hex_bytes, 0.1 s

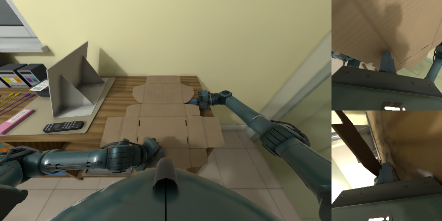R 118 427 489, -96 27 11, 27 96 -3, 0. L -22 462 208, 49 77 41, 59 -64 50, 0. Base. Head 0 45. Camera 1261, 0 71 71, 100 0 0

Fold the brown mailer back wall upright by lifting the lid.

800800800800800800FFF8278737BA800800800FFF800800800800800
